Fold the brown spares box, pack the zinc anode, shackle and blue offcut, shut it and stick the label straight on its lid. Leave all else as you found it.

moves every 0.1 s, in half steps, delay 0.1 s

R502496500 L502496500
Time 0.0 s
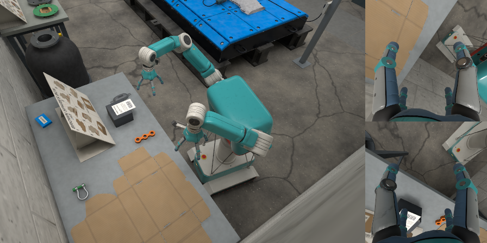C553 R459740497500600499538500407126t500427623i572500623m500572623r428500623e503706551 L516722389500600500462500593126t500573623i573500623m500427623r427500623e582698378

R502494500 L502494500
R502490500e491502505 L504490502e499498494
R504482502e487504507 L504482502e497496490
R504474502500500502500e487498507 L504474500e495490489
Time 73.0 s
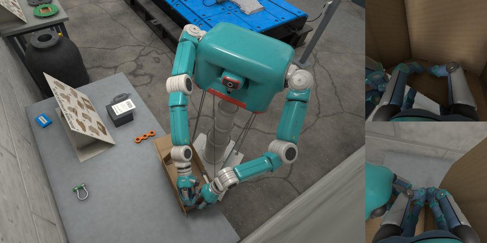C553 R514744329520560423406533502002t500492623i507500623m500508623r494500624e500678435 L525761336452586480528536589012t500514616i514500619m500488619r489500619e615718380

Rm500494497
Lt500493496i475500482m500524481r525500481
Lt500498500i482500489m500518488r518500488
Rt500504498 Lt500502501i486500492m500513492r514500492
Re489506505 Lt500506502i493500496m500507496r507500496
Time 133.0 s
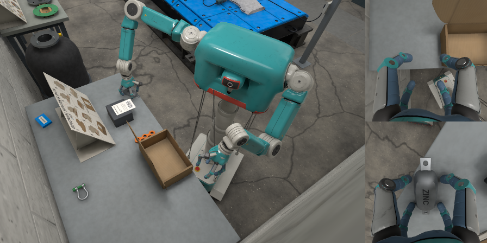C553 R423769509500600500408500462076t500455623i544500623m500544623r456500623e442656544 L532726361457587475411464529074t500543623i544500623m500457623r457500623e605728394

R502496502i495500500m500495500
Rt500501500i499500500m500499500r501500500
Rt500504500i494500499m500494499r507500499
R500498500t500508499i488500498m500488498r512500498
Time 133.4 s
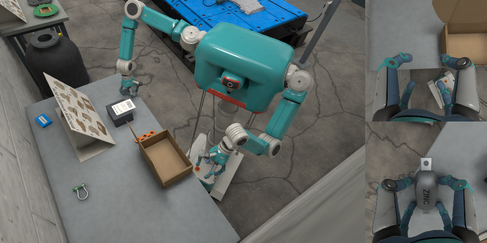C553 R423769509500600500408500462067t500460623i540500623m500540623r460500623e442656544 L532726361457587475411464529074t500543623i544500623m500457623r457500623e605728394

Rt500501500i498500500m500498500r502500500
Rt500500501i502500501
Rt500498501m500502501r498500501
Ri502500501m500502501r498500501
R502498502500502500500r499500500
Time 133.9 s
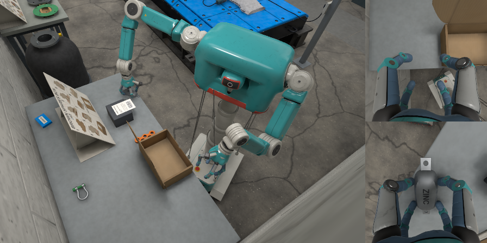C553 R423769509500600500408500462062t500462623i537500623m500537623r463500623e442656544 L532726361457587475411464529074t500543623i544500623m500457623r457500623e605728394

R504496504500518500500m500500501
R507496509500534500500m500499500r501500500
R511498513502540500500i499500500
R513498513502544498500
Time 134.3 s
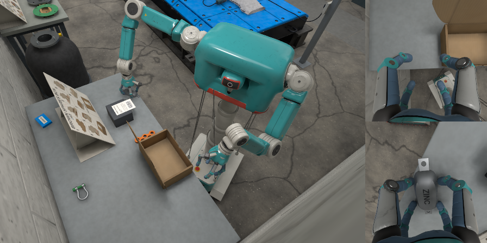C553 R423769509500600500403500474064t500462623i538500624m500540624r462500623e442655545 L532726361457587475411464529074t500543623i544500623m500457623r457500623e605728394

R515498513500544500500t500501500m500497499
R515498515500542500500
R516498518500540500500m500496499
R517498516500536500500t500496500i504500500m500501500r496500500
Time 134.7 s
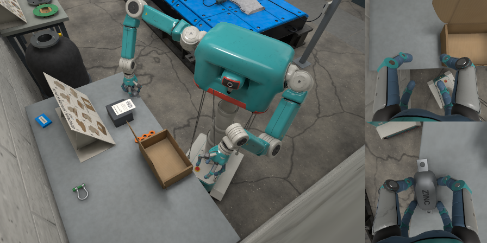C553 R426769512500600500400500506064t500462623i538500624m500540623r462500623e444655547 L532726361457587475411464529074t500543623i544500623m500457623r457500623e605728394

R511498511500522500500t500486500i513500500m500510500r487500500
R506498505500508500500t500485500i513500500m500514500r486500500
Rt500490499m500514499
Rt500497499i505500499m500506499
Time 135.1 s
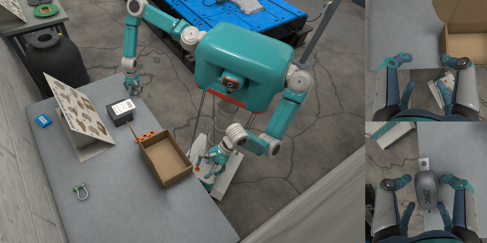C553 R429769514500600500403500524082t500451624i547500624m500546623r453500624e445654549 L532726361457587475411464529074t500543623i544500623m500457623r457500623e605728394

Rm500501500
hold
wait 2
R500498502495500510500
R502500502488500519500
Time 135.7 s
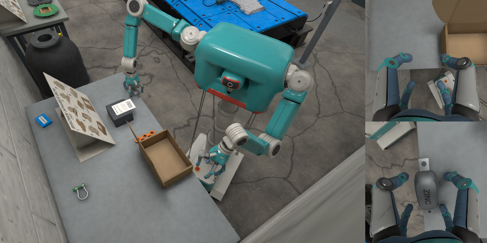C553 R428769514499600500403499524090t500448623i552500623m500552623r448500623e445654549 L532726361457587475411464529074t500543623i544500623m500457623r457500623e605728394

R506502505486498521500
R506502505486498523500
R506500503486498523500
R506500503486498521500
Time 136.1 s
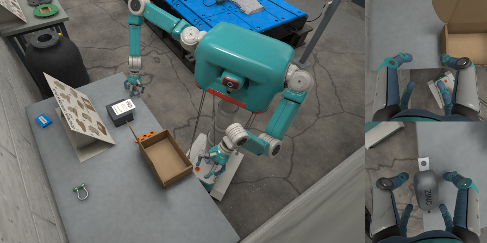C553 R429770515484598491404487524090t500448623i552500623m500552623r448500623e446653551 L532726361457587475411464529074t500543623i544500623m500457623r457500623e605728394

R504502504486498523500
R504502504486500523500
R502498500488500515500
hold
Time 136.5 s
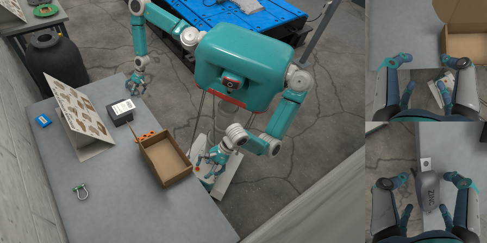C553 R429771515467592479407473525090t500448623i552500623m500552623r448500623e447654552 L532726361457587475411464529074t500543623i544500623m500457623r457500623e605728394

R500498500
hold
Rt500503500i497500500m500498500r502500500
Rt500506500i494500500m500495500r504500500
hold
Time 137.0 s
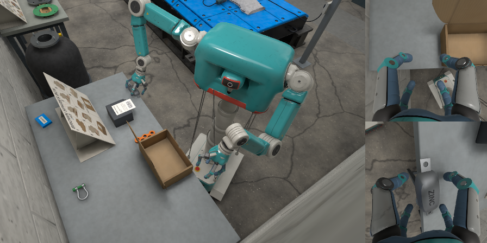C553 R429771515466592478407472525090t500449623i551500623m500552623r448500623e446654552 L532726361457587475411464529074t500543623i544500623m500457623r457500623e605728394

Ri495500500m500495500r504500500
Rt500502500i496500500m500495500r504500500
Rt500503500r505500500
Ri496500500m500496500
Rt500513499i481500497m500482497r518500497
